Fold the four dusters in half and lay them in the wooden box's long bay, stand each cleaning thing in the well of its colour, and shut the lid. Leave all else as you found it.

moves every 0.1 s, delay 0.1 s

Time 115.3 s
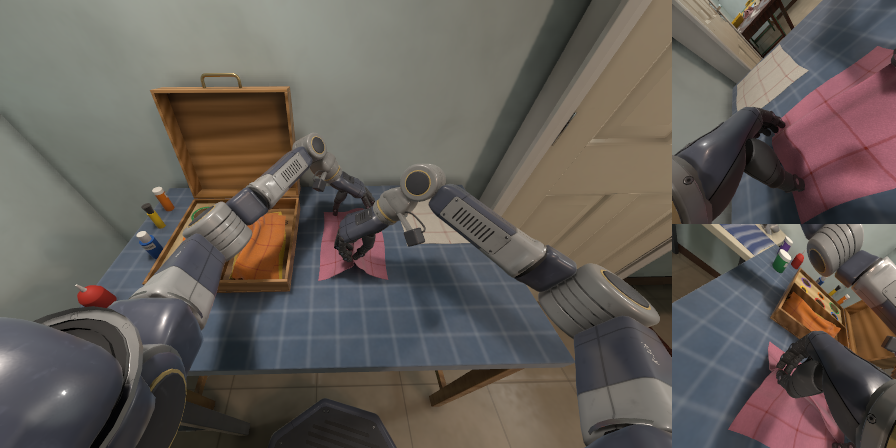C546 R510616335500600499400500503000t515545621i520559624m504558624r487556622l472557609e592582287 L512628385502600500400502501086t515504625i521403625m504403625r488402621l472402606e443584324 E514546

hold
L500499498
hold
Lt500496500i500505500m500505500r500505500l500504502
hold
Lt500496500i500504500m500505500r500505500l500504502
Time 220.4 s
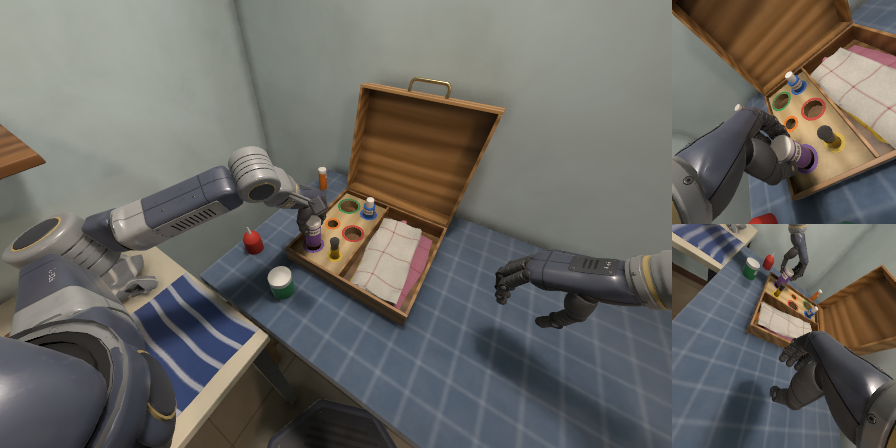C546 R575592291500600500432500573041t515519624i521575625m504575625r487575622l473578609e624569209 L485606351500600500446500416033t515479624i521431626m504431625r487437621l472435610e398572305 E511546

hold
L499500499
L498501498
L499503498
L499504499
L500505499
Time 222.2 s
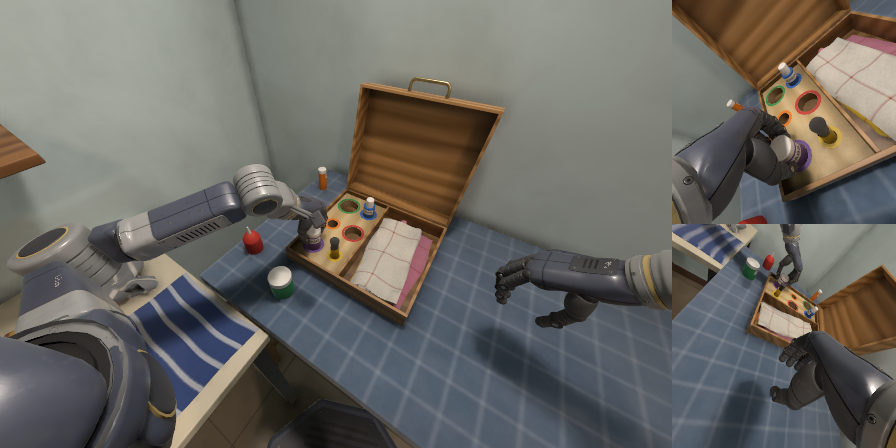C546 R575592291500600500432500573041t515519624i521575625m504575625r487575622l473578609e624569209 L485614351500600500446500416033t514479624i521431626m504431625r487437621l472435610e397576303 E511546

L499504499
L500504499
L500504499t502485497
hold
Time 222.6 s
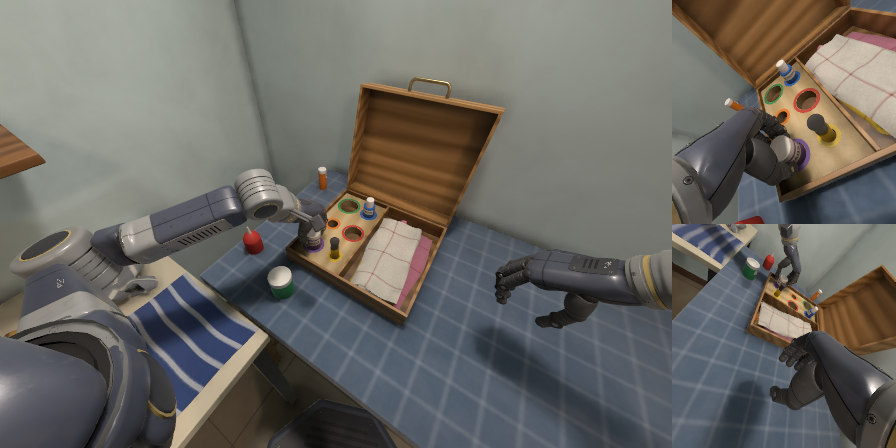C546 R575592291500600500432500573041t515519624i521575625m504575625r487575622l473578609e624569209 L485616351500600500446500416033t514480624i521431625m504432625r487437621l472435610e397577303 E511546

hold
hold
L500500500500500500500
hold
L499500499
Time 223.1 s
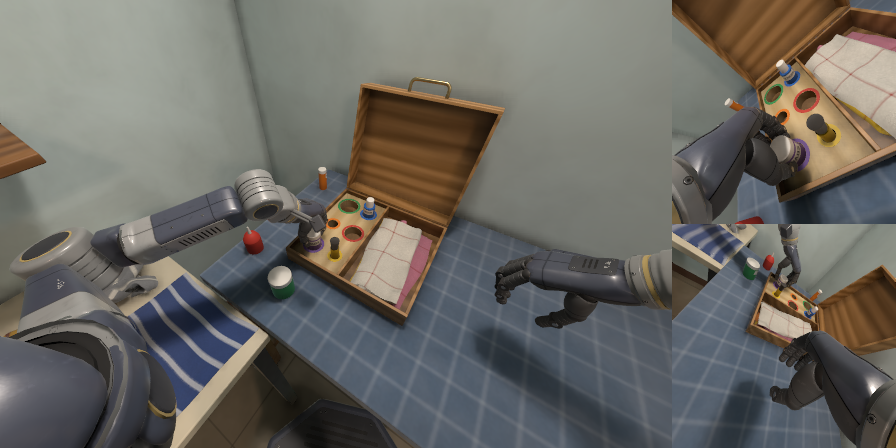C546 R575592291500600500432500573041t515519624i521575625m504575625r487575622l473578609e624569209 L485616351500600501446500416033t514480624i521431625m504432625r487437621l472435610e397577303 E511546

hold
Lt502486498m501504499
Lt501494499i500504499m500502499
Lt500501500i500499500m500499500
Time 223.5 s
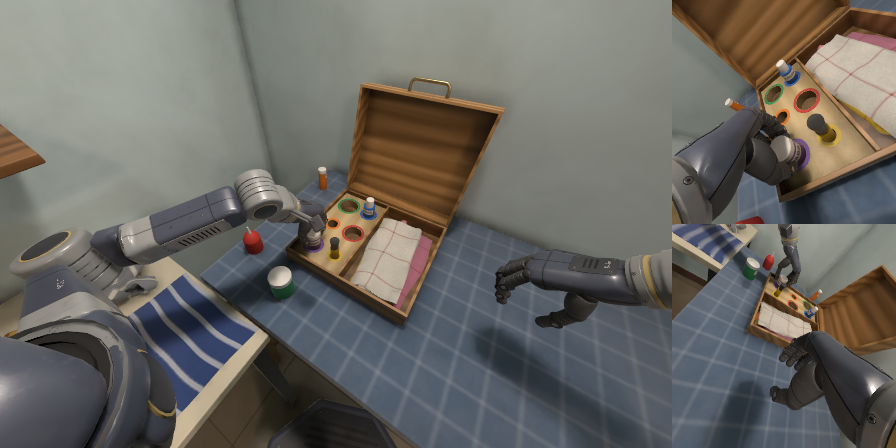C546 R575592291500600500432500573041t515519624i521575625m504575625r487575622l473578609e624569209 L485616351500600501446500416034t515480624i521431625m504432625r487437621l472435610e397577303 E511546

Lt500502500i500498500m500498500r500498500l500498500
Lt500503500i500497500m500497500r500496500l500496500
Lt500503500i500496500m500496500r500495500l500495500
Lt500508500i500490500m500490500r500488500l500487500
Lt500505500m500491500r500488501l500485500
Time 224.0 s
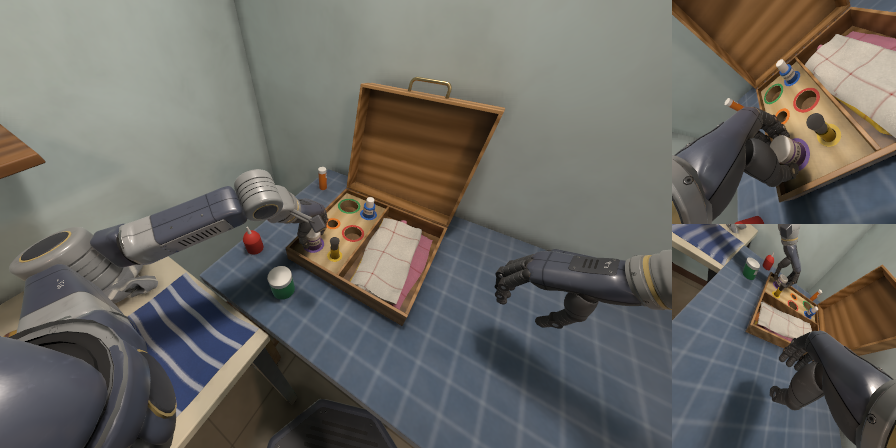C546 R575592291500600500432500573041t515519624i521575625m504575625r487575622l473578609e624568209 L485616351500600500446500416045t514485624i521425626m504426625r487431621l472428610e397577303 E511546

Lm500493500r500487500l500488499
hold
hold
hold
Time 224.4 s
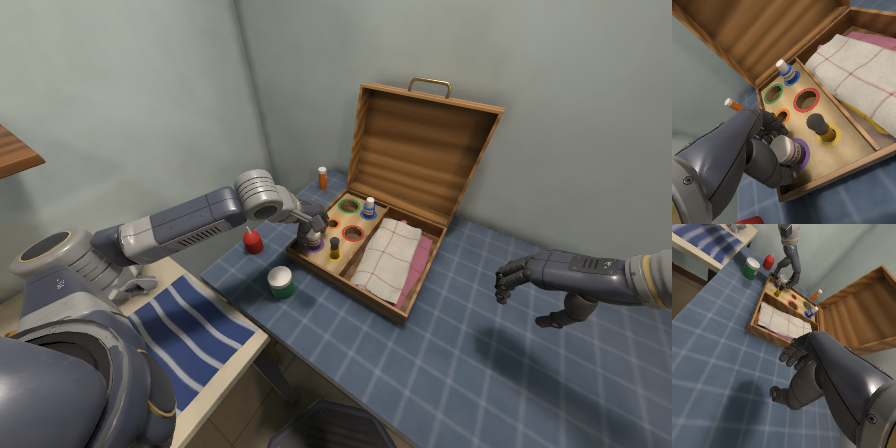C546 R575592291500600500432500573041t515519624i521575625m504575625r487575622l473578609e624569209 L485616351500600500446500416054t514488624i521419626m504419625r487418621l472416609e397577303 E511546

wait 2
L500493499
L500485499
L500478499
L498475499t501501500i500499500m500499500r500499500l500499500
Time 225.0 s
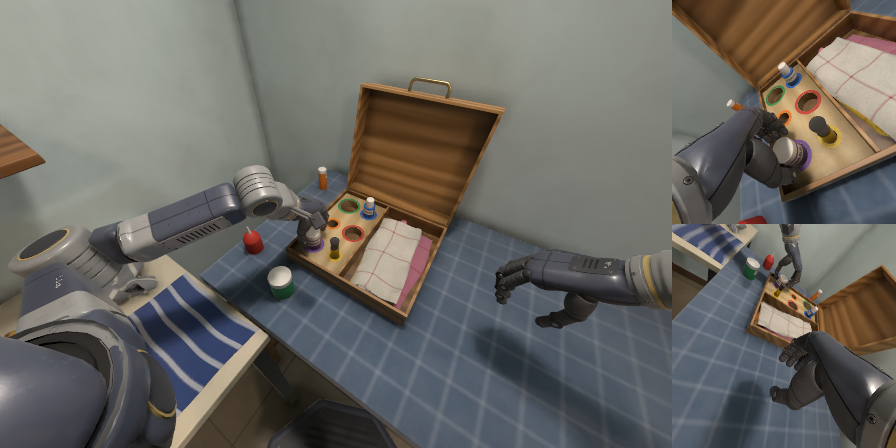C546 R575592291500600500432500573041t515519624i521575625m504575625r487575622l473578609e624569209 L485613351500600500446500416054t514488624i521419626m504419625r487418621l472416609e397576303 E511546

L493480500499503500500
L486487501499506500500t500502500i500498500m500498500r500498500l501498500
L474492502500507500500e484498482
L464494503500508500500t500502500i500497500m500497501r500498500e480502475
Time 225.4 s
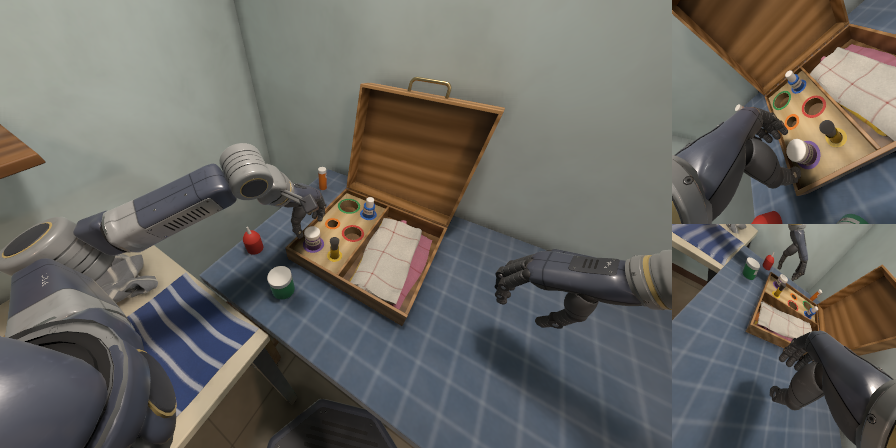C546 R575592291500600500432500573041t515519624i521575625m504575625r487575622l473578609e624568209 L482605351500600500443499418056t515489624i521418626m504418625r487417621l472415609e395572302 E511546

L458495504500508500500r500498500l500499500e480505472
L456496504500508500500t500502500i500498500m500498500r500498500l500498500e482506472
L457498504500508500500
L459500503500508500500t500502500i499499500m500499500r500499500l500500501
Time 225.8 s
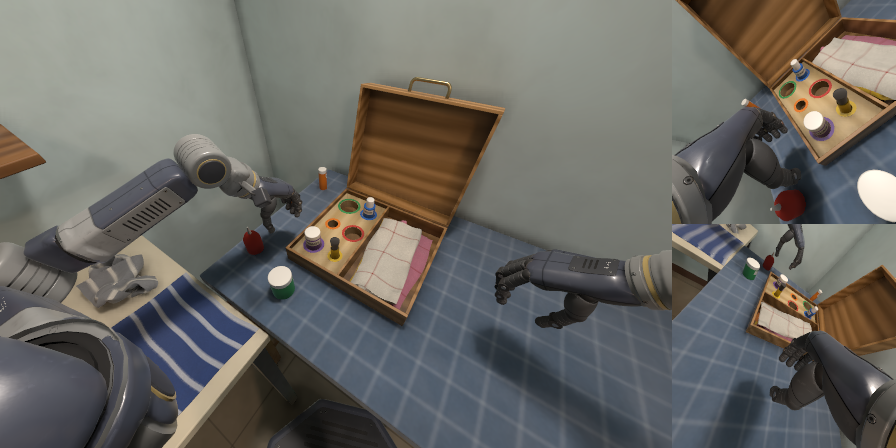C546 R575592291500600500432500573041t515519624i521575625m504575625r487575622l473578609e624569209 L465602353500600500433500426061t515491624i522415626m504415626r487415621l473413609e387573290 E511546

L460502503500509500500l500500501
L461504502500509500500i500499500m500499500r500499500l500499500e494507483
L472507501500507500500
L485510500500505501500
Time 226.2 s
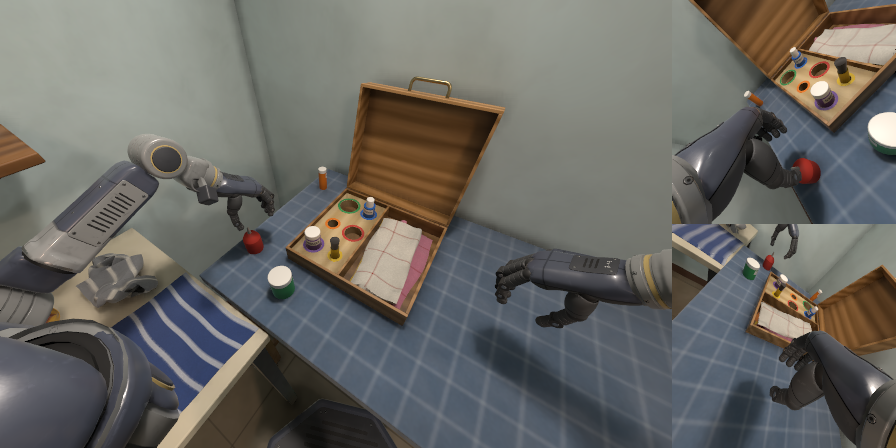C546 R575592291500600500432500573041t515519624i521575625m504575625r487575622l473578609e624568209 L447603355500600500424500435063t515493624i521414626m504414626r487414621l473412609e383578281 E511546

L495514500500503501500l499497499
L499515500
L500510499
hold
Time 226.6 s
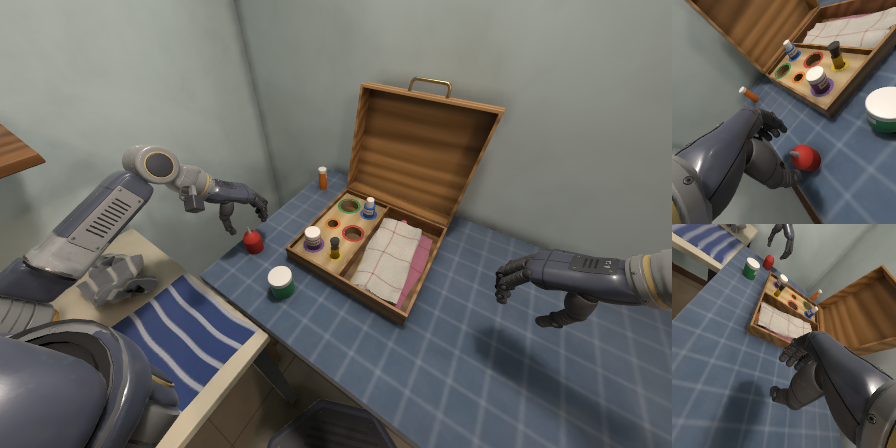C546 R575592291500600500432500573041t515519624i521575625m504575625r487575622l473578609e624568209 L443609355500600500421500439064t515493624i521414626m504414625r487413621l473413610e383582279 E511546

hold
hold
L500504499
L500509499
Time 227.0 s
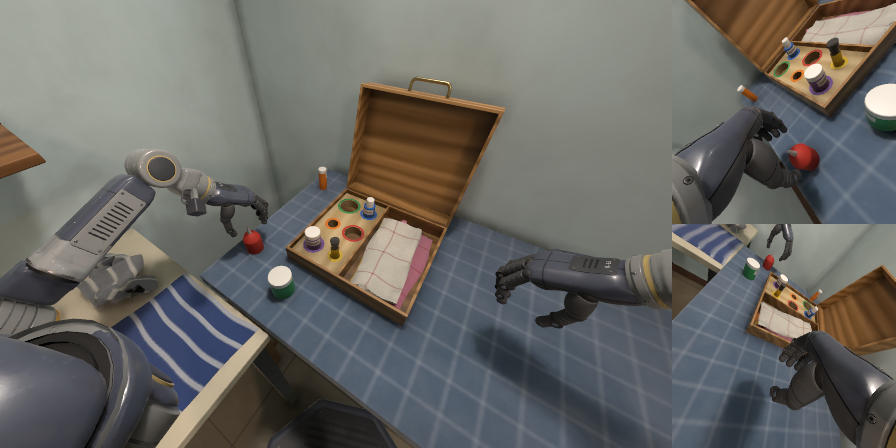C546 R575592291500600500432500573041t515519624i521575625m504575625r487575622l473578609e624568209 L443611355499600500421499439064t515493624i521414626m504414625r487413621l473413610e383582279 E511546

L500513499
L500516498e501506496
L499518498
L499518498
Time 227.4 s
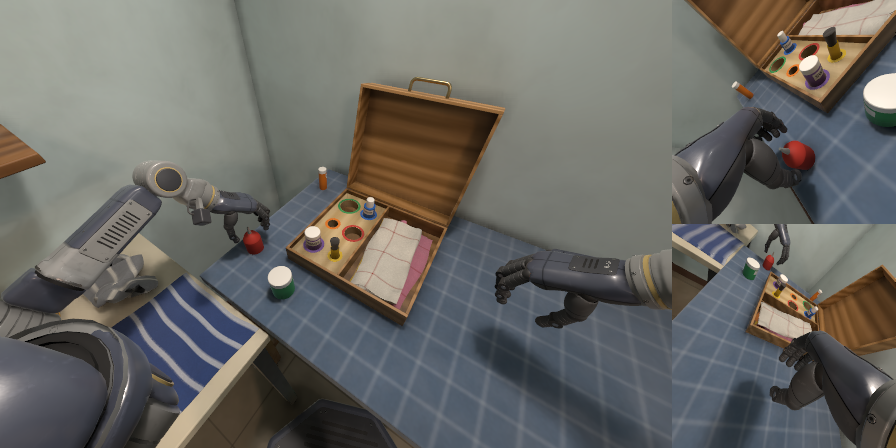C546 R575592291500600500432500573041t515519624i521575625m504575625r487575622l473578609e624569209 L443617355499600500421499439064t515493624i521414626m504414625r487413621l473413610e383585277 E511546

L500514499
L500510499
L500505499
hold
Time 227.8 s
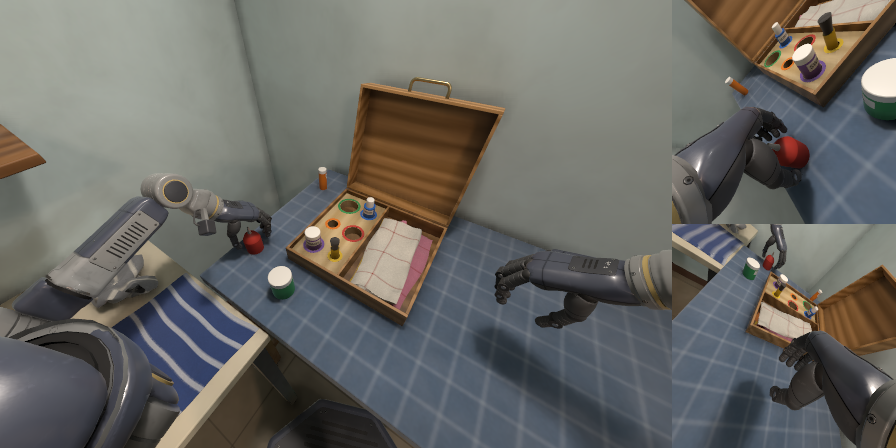C546 R575592291500600500432500573041t515519624i521575625m504575625r487575622l473578609e624569209 L443623355500600500421499439064t515493624i521414626m504414625r487413621l473413610e384589276 E511546

hold
Lt500496500i500504500m500504500r500505500l500501499
Lt500495500m500505500l500501499
Lt500495500i500505500m500505500r500505500l500501499
Lt500496500i500505500m500505500r500505500l499498499
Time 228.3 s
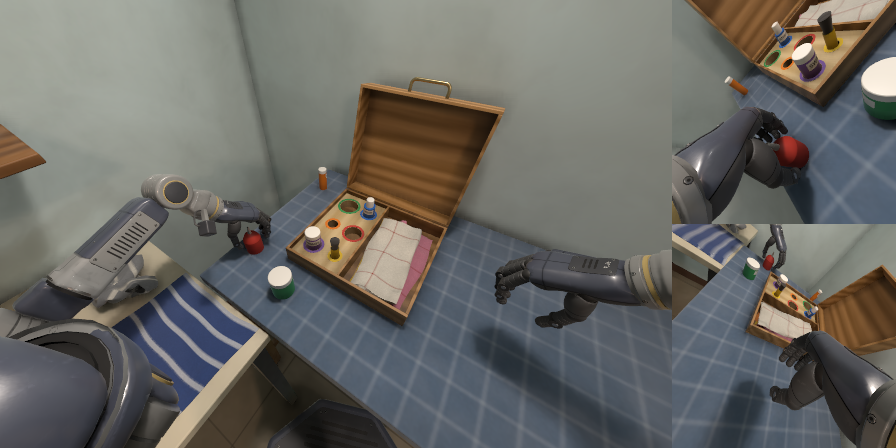C546 R575592291500600500432500573041t515519624i521575625m504575625r487575622l473578609e624569209 L443623355500600500421500439056t515489624i521418626m504418625r487418621l474417611e384589276 E511546

Lt500496500i500505500m500505500r500505500l499497498
Lt500496500i500505500m500505500r500505500l499496498
Lt500496500i500505500m500505500r500505500l499492498
Lt500496500i500505500m500505500r500505500
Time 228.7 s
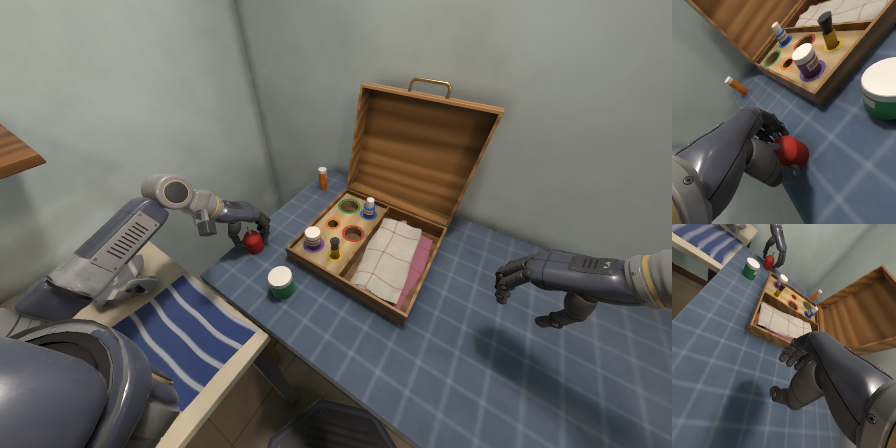C546 R575592291500600500432500573041t515519624i521575625m504575625r487575622l473578609e624569209 L443623355500600500421500439045t515484624i521424626m504424625r487424621l473416611e384589276 E511546

Lt500496500i500506500m500505500r500505500
Lt500501500i500501500m500505500r500505500
Lm500505500r500505500
Lt500498500i500503500m500500499r500505500
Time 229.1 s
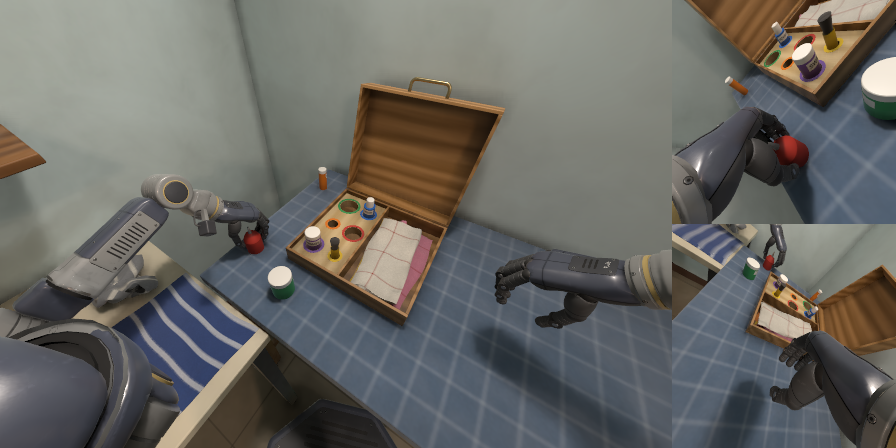C546 R575592291500600500432500573041t515519624i521575625m504575625r487575622l473578609e624569209 L443623355500600500421500439042t515485625i521427626m504429626r487430621l472410609e384589276 E511546

Lt500491499i500505499m500500499
hold
Lt501491499i500505499m500501500
Lm500502500
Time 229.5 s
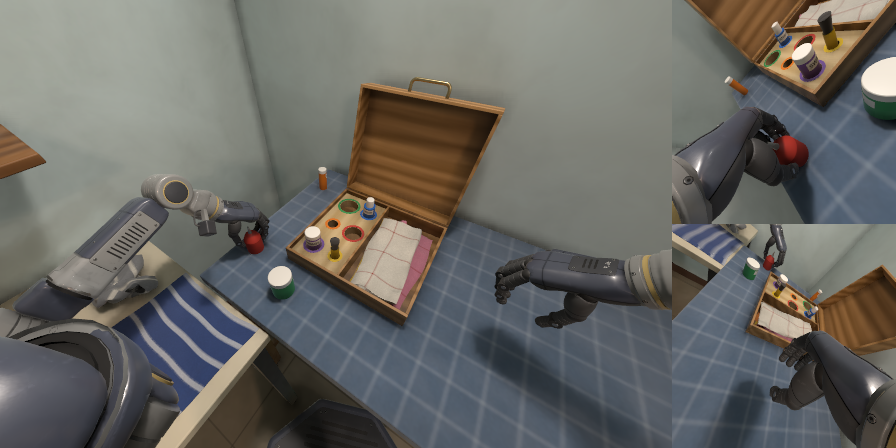C546 R575592291500600500432500573041t515519624i521575625m504575625r487575622l473578609e624569209 L443623355500600500421499439039t515482624i521428625m504428625r487434621l472410609e384589276 E511546

Lt501492499i499506499m500503500r500501500
Lt501492499i499507499
Lt501491499
Lm500503499r500501500
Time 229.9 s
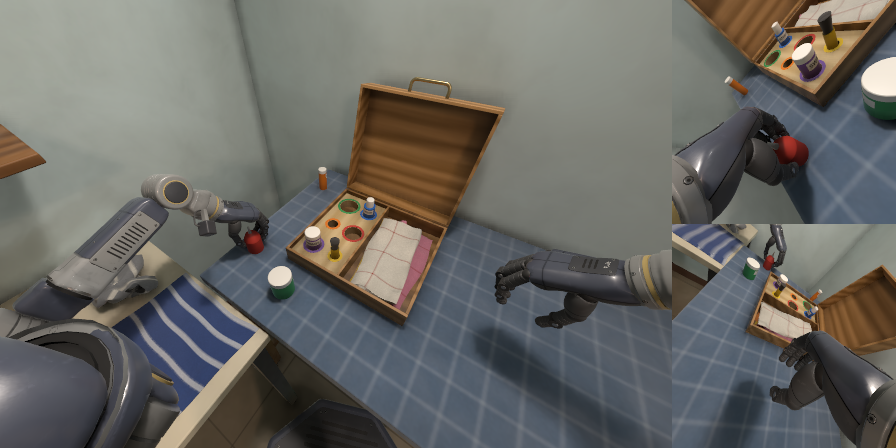C546 R575592291500600500432500573041t515519624i521575625m504575625r487575622l473578609e624569209 L443623355500600500421500439037t515481624i521429626m504430625r487434621l472410609e384589276 E511546

Lt501491499
hold
Lt500491499i500507499
L500498499t500490498m501503499r500501500
L500492499i500508498
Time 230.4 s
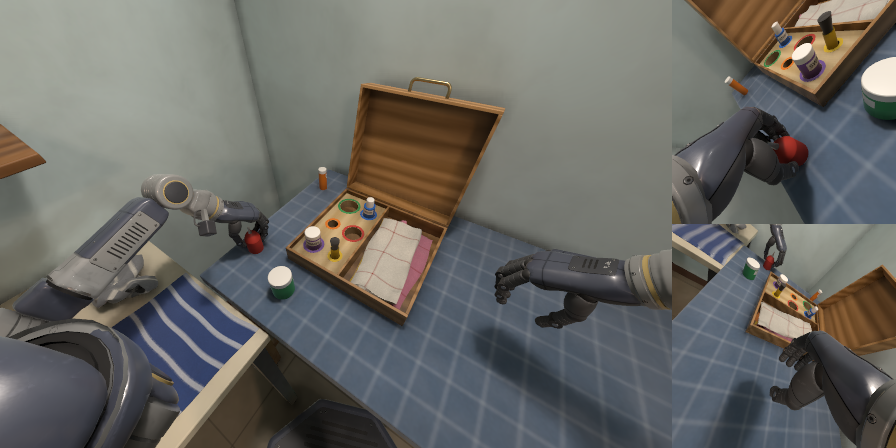C546 R575592291500600500432500573041t515519624i521575625m504575625r487575622l473578609e624569209 L443623355500600500421500439035t515480624i521429626m504430625r487435621l472410609e384589276 E511546

L501485500t501489498m500504499
L502478501500499500500
L503475503499498500500e497483510
L506478506499497500500m500503500
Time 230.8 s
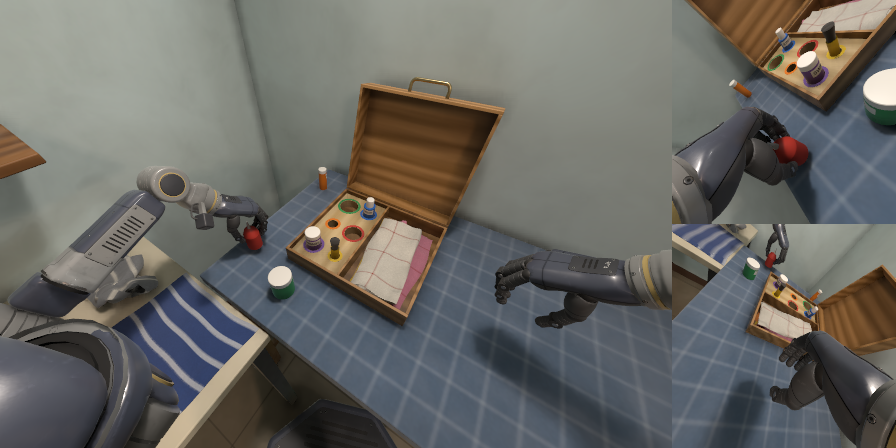C546 R575592291500600500432500573041t515519624i521575625m504575625r487575622l473578609e624569209 L444617355500600500421500438034t515480624i521430625m504431625r488436621l472410609e384586277 E511546

L511482510500496500500t501489498
L517486515500496500500
L523487519500496500500
L528489521501495500500
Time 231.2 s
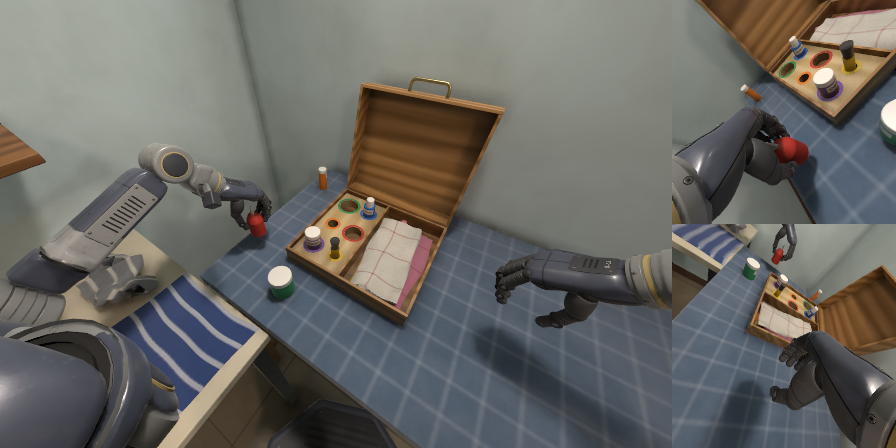C546 R575592291500600500432500573041t515519624i521575625m504575625r487575622l473578609e624568209 L450608361500600499425499434033t515479624i521430625m504431625r488436621l472410609e386578288 E511546

L531491521501495500500e515486529
L532493519500495500500
L531494516500495500500
L530496509501495500500
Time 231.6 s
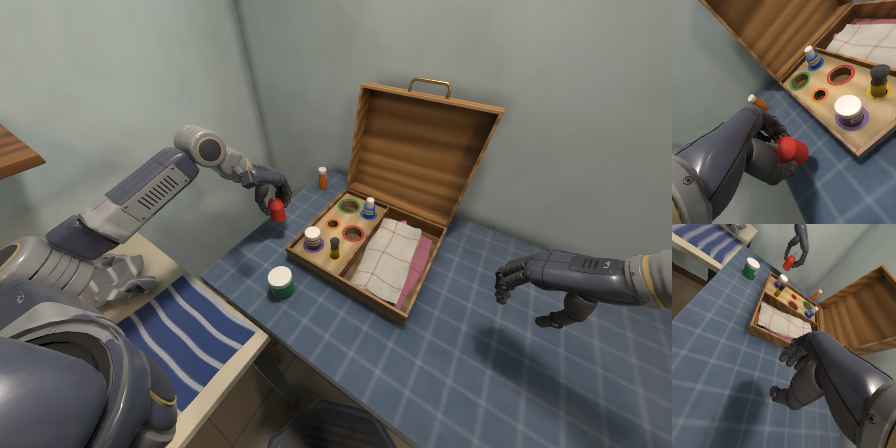C546 R575592291500600500432500573041t515519624i521575625m504575625r487575622l473578609e624569209 L461605369499600499430499429033t515479624i521430625m504431625r488436621l472410609e392574297 E511546

L529497504501495500500
L530498500500496500500e514492516
L532498498500496500500
L533498497501496500500
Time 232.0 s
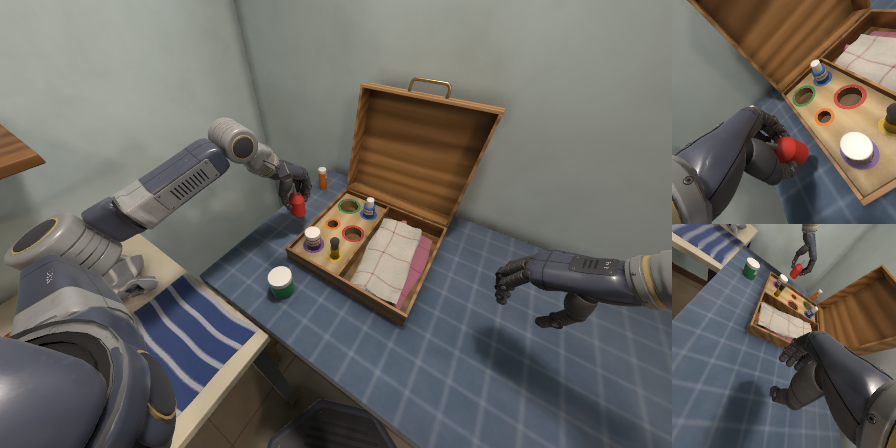C546 R575592291500600500432500573041t515519624i521575625m504575625r487575622l473578609e624569209 L475604372499600499435498424033t515479624i521430625m504431625r488436621l472410609e399571306 E511546

L533499495501496500500
L533499494500496500500
L533499493500496499500e520492515
L533499490500496499500
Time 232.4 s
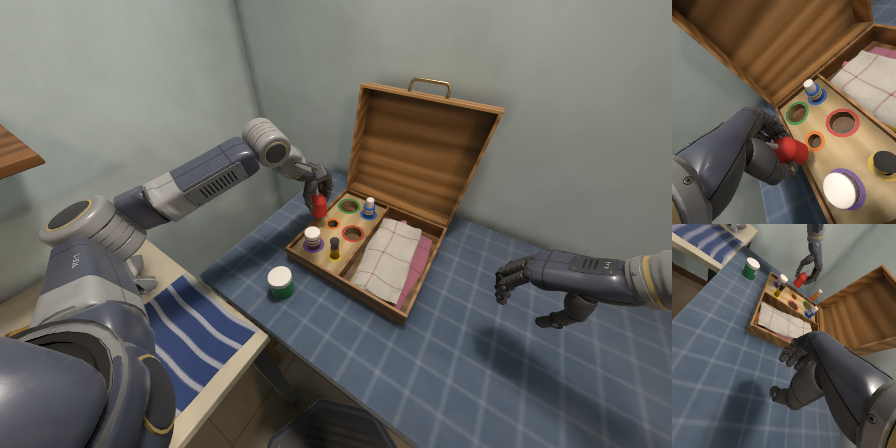C546 R575592291500600500432500573041t515519624i521575625m504575625r487575622l473578609e624569209 L491604370499600499441499420033t515479624i521430625m504431625r488436621l472410609e409568314 E511546

L532500486500496500500
L531502484501497500500
L528504484501497500500
L521508486500498500500e517499508
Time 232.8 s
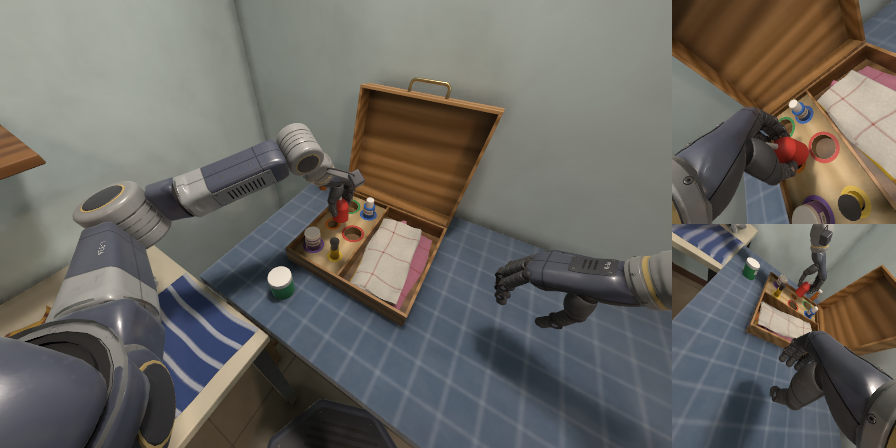C546 R575592291500600500432500573041t515519624i521575625m504575625r487575622l473578609e624569209 L505605364500600500445499416033t515479624i521431625m504431625r488436621l472410609e418567319 E511546

L514511490500499500500
L507514494
L503515497
L501509498
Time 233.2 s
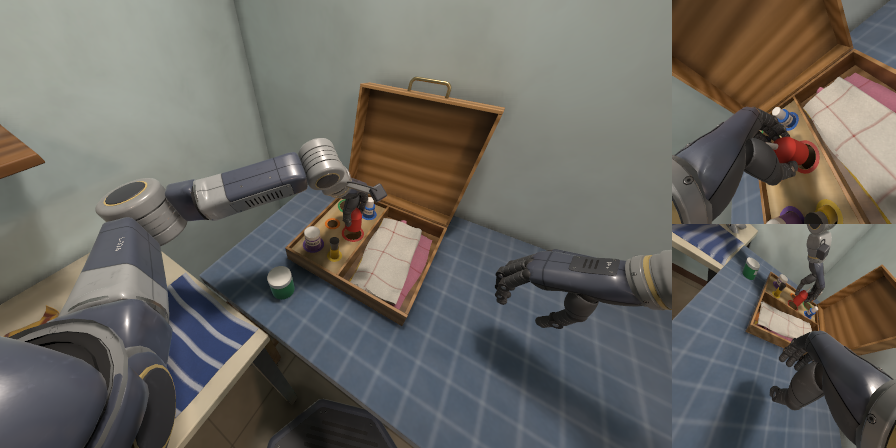C546 R575592291500600500432500573041t515519624i521575625m504575625r487575622l473578609e624569209 L511609361499600499447499415033t515479624i521430625m504431625r488436621l472410609e420568321 E511546

hold
L499500499
hold
hold
hold
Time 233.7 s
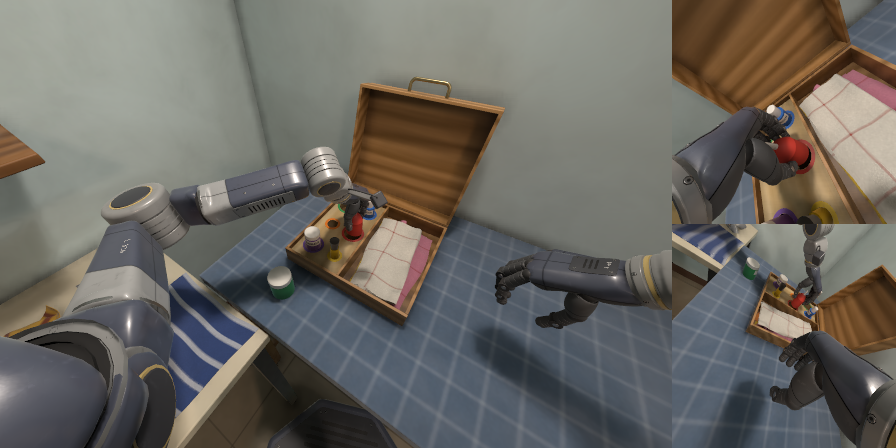C546 R575592291500600500432500573041t515519624i521575625m504575625r487575622l473578609e624568209 L511612361500600499446499416033t515479624i521431625m504431625r488436621l472410609e421569321 E511546

hold
L498499499
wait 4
L499501500
L499502500
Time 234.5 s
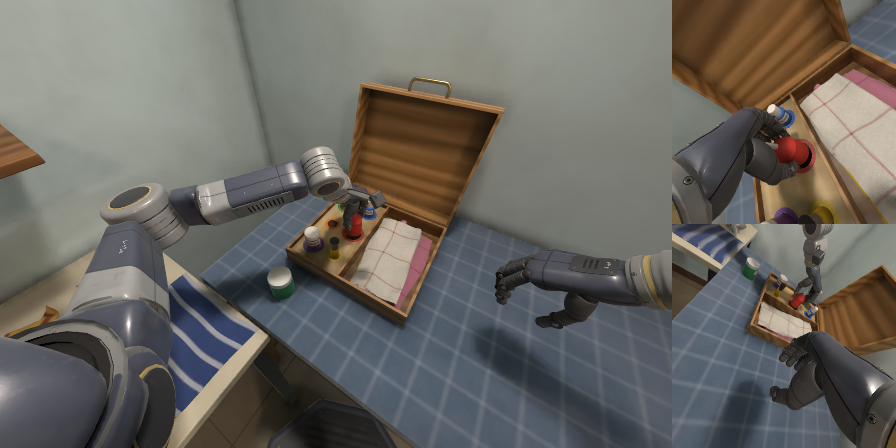C546 R575592291500600500432500573041t515519624i521575625m504575625r487575622l473578609e624569209 L511611361500600499447499416033t515479624i521431625m504431625r488436621l472410609e420569320 E511546

L499503500
L499504499
L499504499t502489498m500504498
L499504499
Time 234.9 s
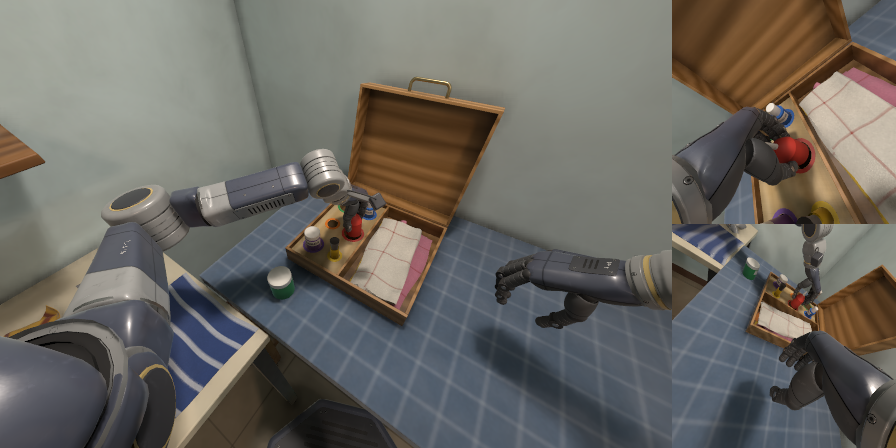C546 R575592291500600500432500573041t515519624i521575625m504575625r487575622l473578609e624569209 L511613361499600499446499416033t515479624i521431625m504431625r488436621l472410609e420571320 E511546

L499504499
L499504499
L500504499
L500504499
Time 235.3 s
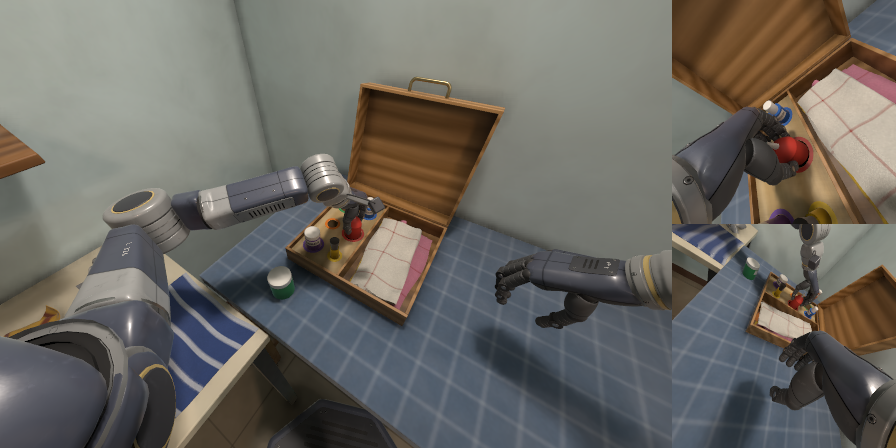C546 R575592291500600500432500573041t515519624i521575625m504575625r487575622l473578609e624568209 L511615361500600499446499416033t516479624i521431625m504432625r488436621l472410609e420572320 E511546

L499504499
L499504500
L499504500
L499504499e500499500
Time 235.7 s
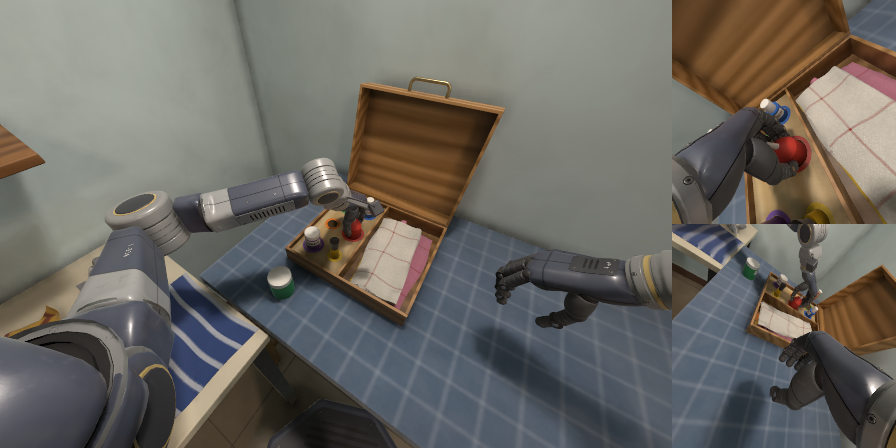C546 R575592291500600500432500573041t515519624i521575625m504575625r487575622l473578609e624568209 L511618361500600499447499416033t516479624i521431625m504432625r488436621l472410609e420573320 E511546

L499504499
L499504499
L499504499
L499504499
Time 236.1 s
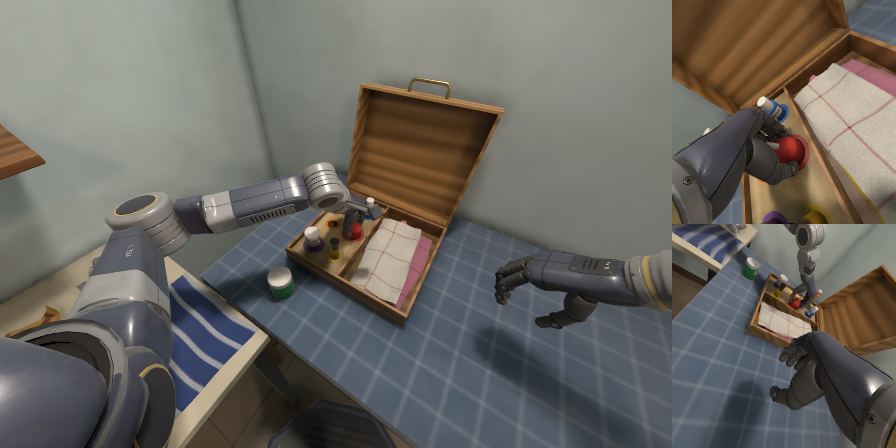C546 R575592291500600500432500573041t515519624i521575625m504575625r487575622l473578609e624569209 L511620361500600499446499416033t516479624i521431625m504432625r488436621l472410609e420574320 E511546

L499504499
L499499499t500489498i500506499m501502499
hold
hold
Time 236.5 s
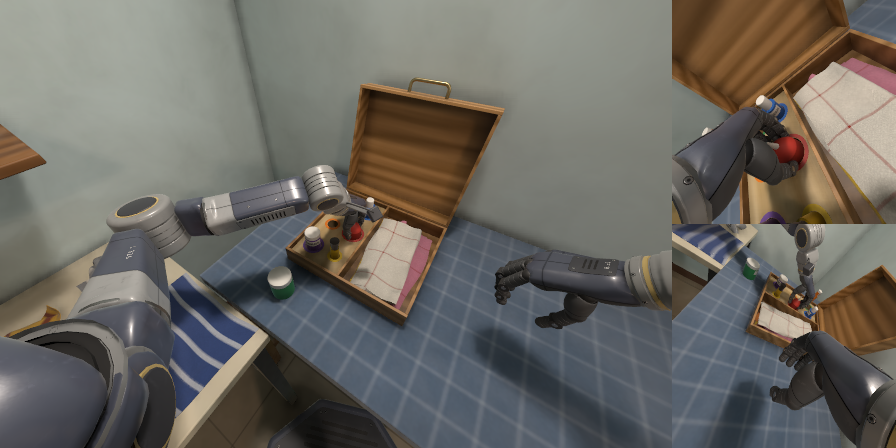C546 R575592291500600500432500573041t515519624i521575625m504575625r487575622l473578609e624569209 L511620361500600499447499416033t516479624i521431625m504432624r488436621l472410609e420574320 E511546

hold
hold
hold
Lt501490499
Lt500495500i500503500m500502500
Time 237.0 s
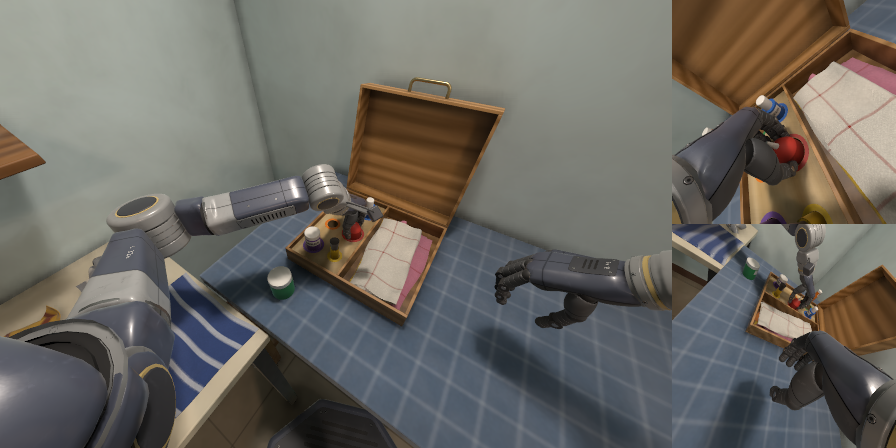C546 R575592291500600500432500573041t515519624i521575625m504575625r487575622l473578609e624569209 L511620361500600499447499416033t515479624i521431625m504431624r488436621l472410609e420574320 E511546

L499498499t500501500i500499500m500499500
Lt500501500i500498500m500498500r500498500l500498499
Lt500502500i500497500m500497500r500496500l500497499
Lt500503500i500496500m500496500r500495500
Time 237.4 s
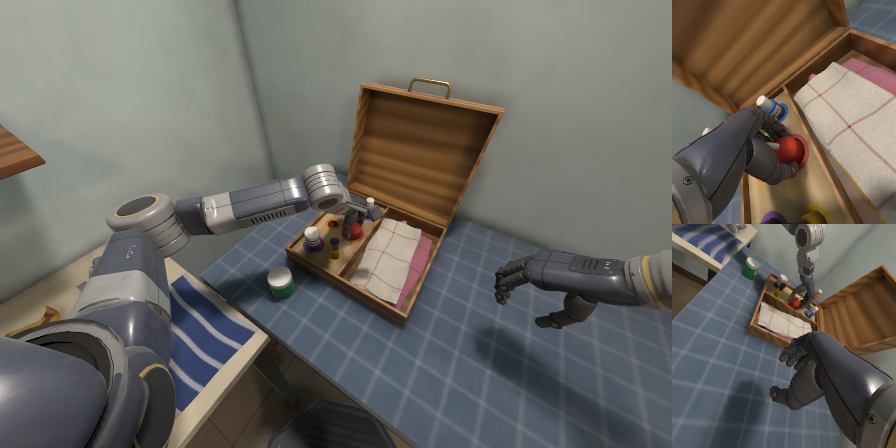C546 R575592291500600500432500573041t515519624i521575625m504575625r487575622l473578609e624569209 L511620361500600499446499416038t515481625i522428625m504429625r488434621l473410609e420574319 E511546

Lt500509500i500490500m500490500r500487500l500492497
Lt500509500i500490500m500489500r500487501l500493497
Lt500506500r500487500l500496498
Ll500501500
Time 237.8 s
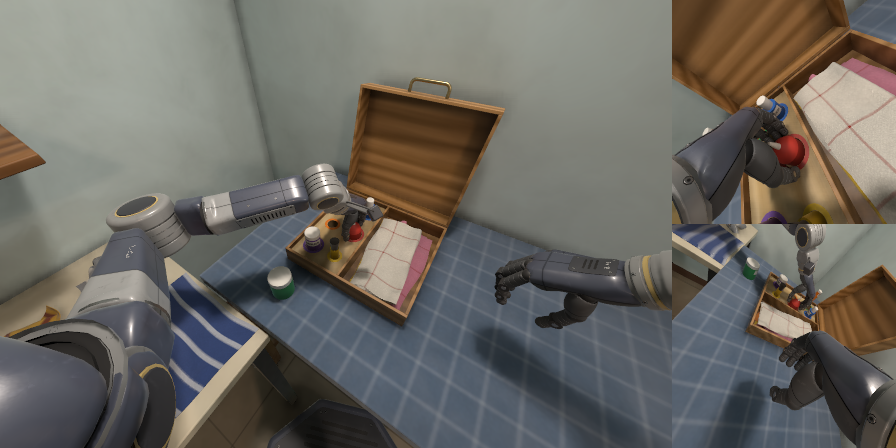C546 R575592291500600500432500573041t515519624i521575625m504575625r487575622l473578609e624569209 L511620361500600499446499416055t515489625i522418626m504419625r488421622l472403606e420574320 E511546

Ll500504502
Ll500504502
Ll500504502
Ll500506502
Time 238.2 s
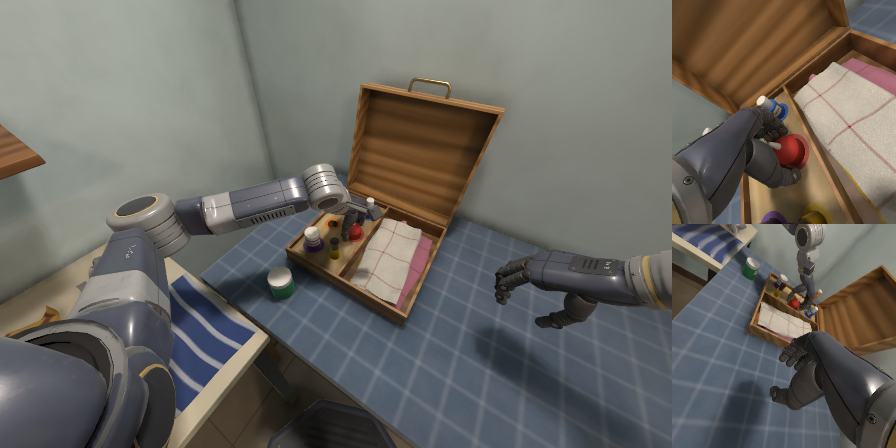C546 R575592291500600500432500573041t515519624i521575625m504575625r487575622l473578609e624569209 L511620361500600499446499416058t515490625i522417626m504417625r487416621l472406608e420574319 E511546

Ll500507501
Ll500505501
hold
L500498499
L500491499
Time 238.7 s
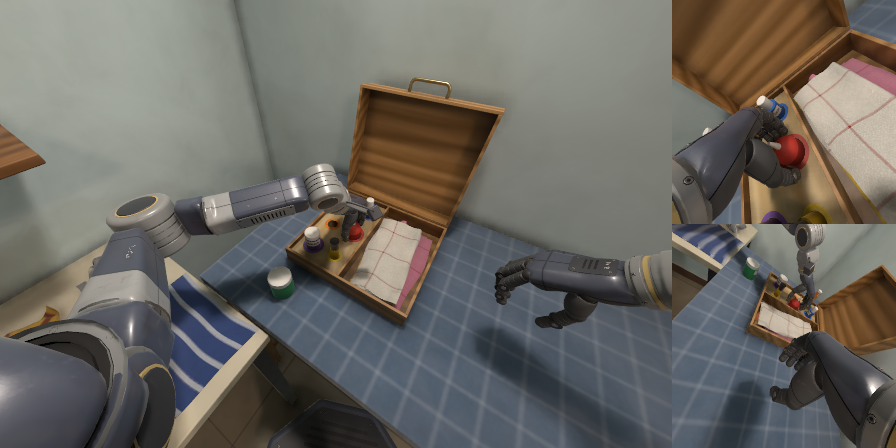C546 R575592291500600500432500573041t515519624i521575625m504575625r487575622l473578609e624569209 L511620361500600499447499416058t515490625i522417626m504417625r487416621l472414609e420574320 E511546

L499481499
L499472499
L499468499i499500500l500501500
L499471500500499500500t500499500e502482503
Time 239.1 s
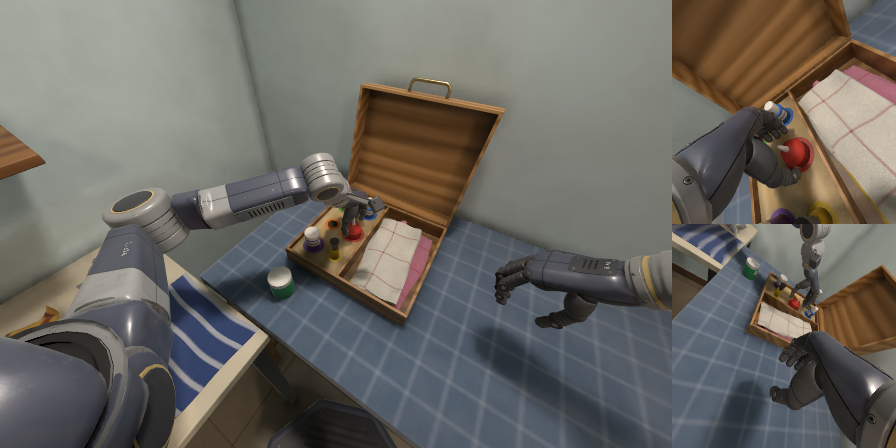C546 R575592291500600500432500573041t515519624i521575625m504575625r487575622l473578609e624569209 L511613361500600499447499415058t515490625i522417626m504417625r487416621l472414609e420571320 E511546

L498478502500498499500t501500500r500501500
L492485508502496499500t501496500i500503500m500501500
L485489517503494499500t500498500i500502500r500502500l500501500
L479491526503494498500t500496500i500502500r500501500
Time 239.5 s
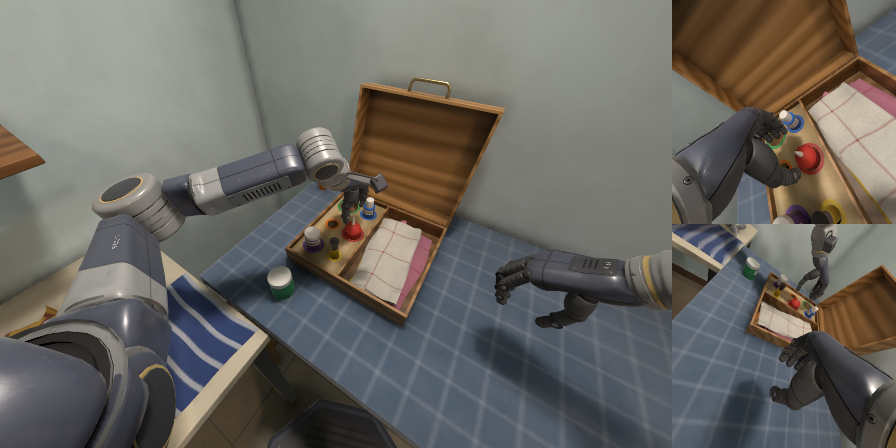C546 R574592291500600500432500573041t515519624i521575625m504575625r487575622l473578609e624569209 L510603362500600501449501414057t515489625i521417626m504417625r487417621l472415609e420565321 E511546

L476493532503494498500t500499500m500502501r500502500l500502500
L474495535503494498500t500496500i500502500m500501501r500501500e492500496
L474497536503493499500t500499500i500501500m500502500r500502500l500502500e492499496
L475498534504493499500t500496500i500502500r500501500e496500498
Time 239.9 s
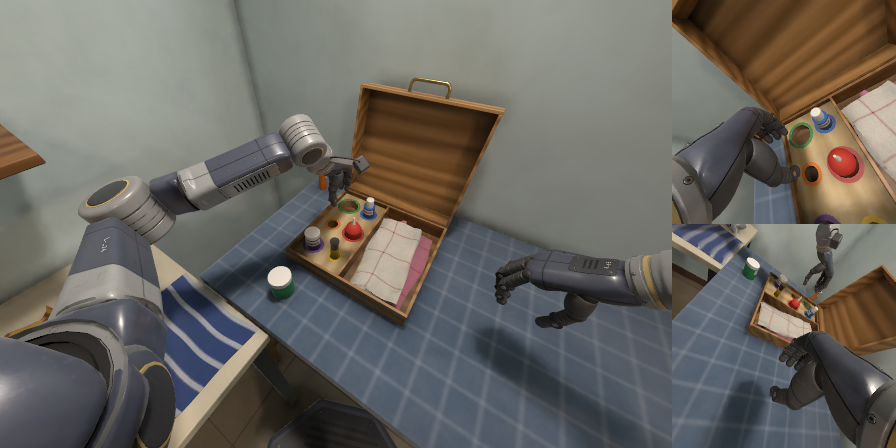C546 R575592291500600500432500573041t515519624i521575625m504575625r487575622l473578609e624569209 L499600378503600505459506409051t515486625i521420626m504419626r488419621l472417610e416565318 E511546

L478499532504493499500t500500499i500501500r500502500e500502500
L479499531503492499500t500501500m500501500r500501500e502501501
L479499531503492499500t500501500m499500500r500501500l500501500e502500501
L481499532504492499500i500501500m500502500r500501500
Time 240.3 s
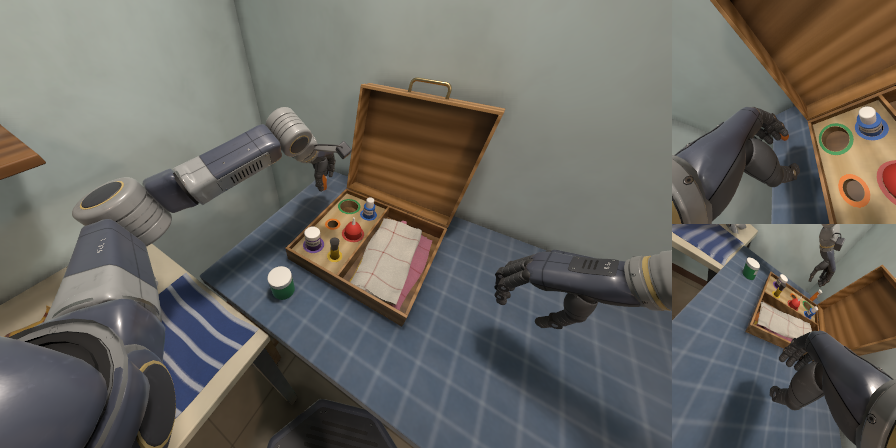C546 R575592291500600500432500573041t515519624i521575625m504575625r487575622l473578609e624569209 L490600391503599510468510406049t515485624i521421626m504420625r488420621l472418610e415565318 E511546

L484500532504492499500m499500500l500501500
L492499531504492499500t500495500i500503500m500501500r500501500
L499500532504493499500t500499500i500501500r500501500l500501500
L507502536503495499500t500496500i500503500m500502500e531497512
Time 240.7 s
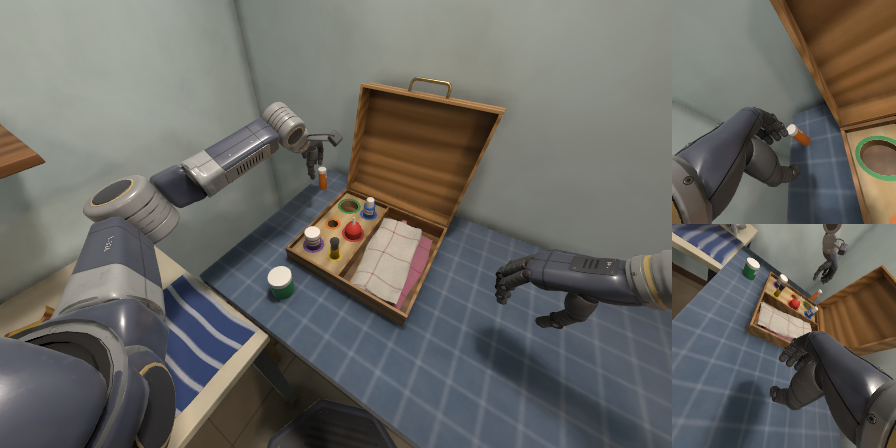C546 R575592291500600500432500573041t515519624i521575625m504575625r487575622l473578609e624568209 L484599408503599516481516403046t515483624i521423626m504421625r488421622l472419610e422565321 E511546

L510504537503496500500t500501500i501500500e538497513
L509506529503497500500i500499500m500501500e533499510
L506509518503497500500
L502513508
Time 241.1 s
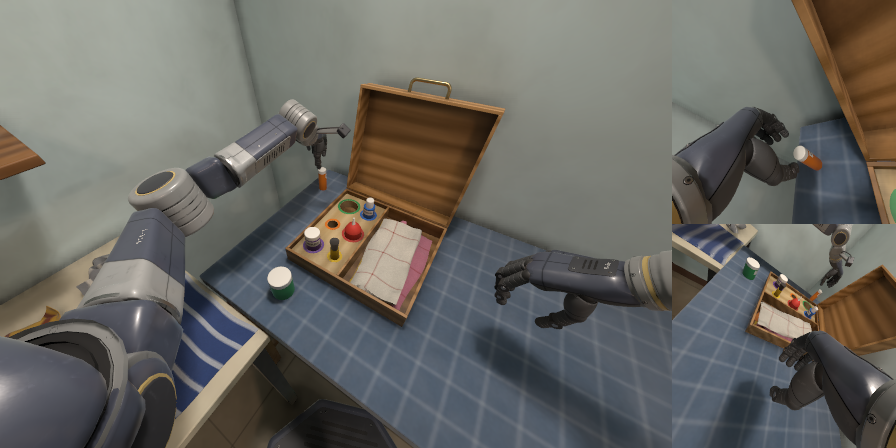C546 R574592291500600500432500573041t515519624i521575625m504575625r487575622l473578609e623569208 L488602422503598519487519403045t515483624i521423626m504423625r488422622l472420610e434565325 E511546

L501514502
L499510499
hold
hold
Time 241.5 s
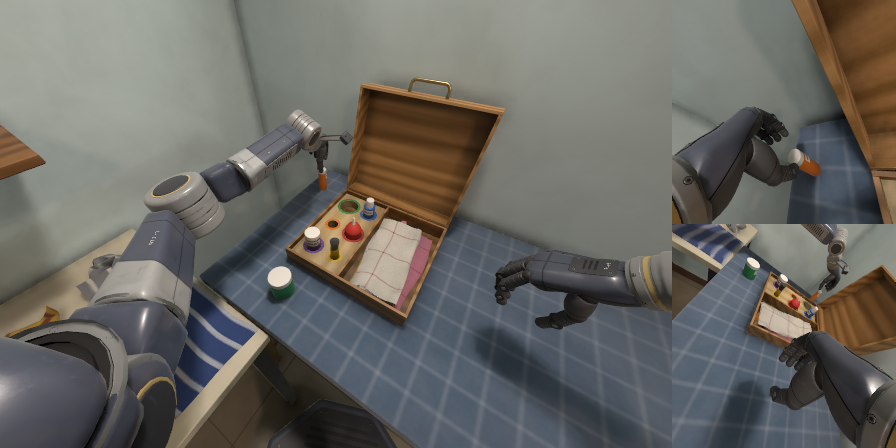C546 R575592291500600500432500573041t515519624i521575625m504575625r487575622l473578609e624569208 L488607424502598520488520403046t515483624i521422626m504423625r488422622l472420610e435567325 E511546

hold
hold
hold
L500499499
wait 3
L499502499499500500500
L499506499498500500500
